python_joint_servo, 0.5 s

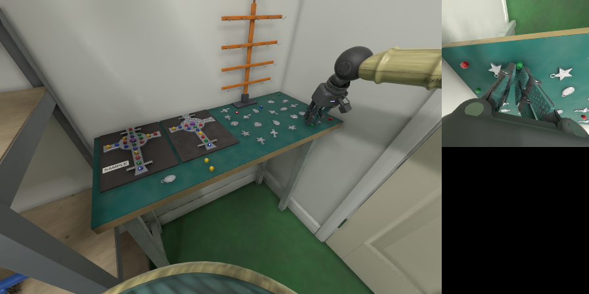R joints 122 25 67 94 109 63 -154, 815 36 29, 28 21 -94, -60 80 0, 11. Torso joints 261. Camera 123 43 369, 66 39 -64, 51 -86 0
arm.servo_j([2.129, 0.439, 1.172, 1.639, 1.911, 1.096, -2.681])
arm.gripper.move(0.011)
torso.move(0.261)

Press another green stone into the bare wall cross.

arm.servo_j([2.177, 0.383, 1.191, 1.647, 1.935, 1.118, -2.599])
arm.gripper.move(0.000)
torso.move(0.260)
